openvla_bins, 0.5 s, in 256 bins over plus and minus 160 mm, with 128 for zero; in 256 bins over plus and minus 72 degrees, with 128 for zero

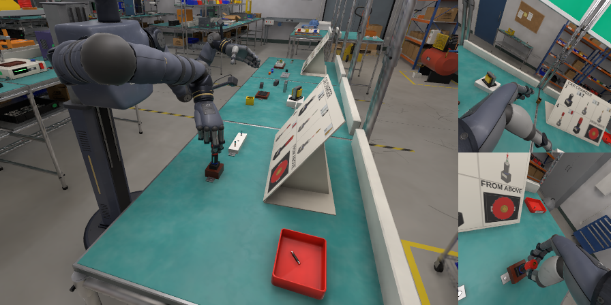R -43 -16 778, -2 85 52, 34 49 -80, 14, tips 15 31 125, 25 60 126, 6 59 125, -10 42 56, -22 42 51. L 72 -402 1137, 20 80 -56, -98 11 -19, 96, tips 15 12 123, 21 -106 124, 4 -106 125, -13 -107 122, -28 -104 102. Base. Camera 1284, 3 -86 -51

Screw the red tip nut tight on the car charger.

129 128 128 130 56 85 79 128 121 128 128 137 127 128 136 128 128 127 131 128 127 131 128 128 128 128 128 128 255 128 128 128 128 128 128 128 128 128 128 128 128 128 128 128 128 128 128
